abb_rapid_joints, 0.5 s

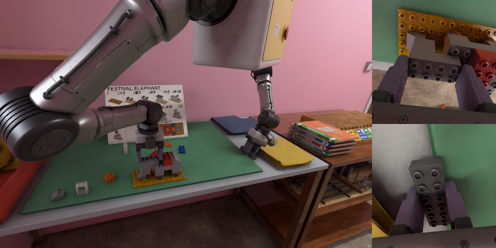R joints 9 60 -119 114 -50 -49 -7, -19 -258 26, 26 34 -90, 56 71 43, 31. L joints 30 45 -88 125 32 -82 46, 235 164 107, 0 0 -100, -61 -79 0, 64. Torso joints 520. Base. Camera -194 586 486, 51 -77 -38, -83 -56 4
T_ROB_R: MoveAbsJ [8.8,59.6,-119.1,114.0,-50.0,-49.2,-7.2], vmax, fine, tool0;
T_ROB_R: g_MoveTo 30.6;
T_ROB_L: MoveAbsJ [30.0,45.4,-88.1,125.4,31.6,-82.0,46.0], vmax, fine, tool0;
T_ROB_L: g_MoveTo 64.3;
Set_torso [519.5];
Set_base [0.0,0.0,0.0];

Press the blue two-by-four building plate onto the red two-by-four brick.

T_ROB_R: MoveAbsJ [8.8,59.8,-119.2,114.0,-50.1,-49.1,-7.1], vmax, fine, tool0;
T_ROB_R: g_MoveTo 0.0;
T_ROB_L: MoveAbsJ [31.7,41.8,-87.3,127.7,33.4,-87.5,46.6], vmax, fine, tool0;
T_ROB_L: g_MoveTo 39.3;
Set_base [0.0,0.1,0.0];
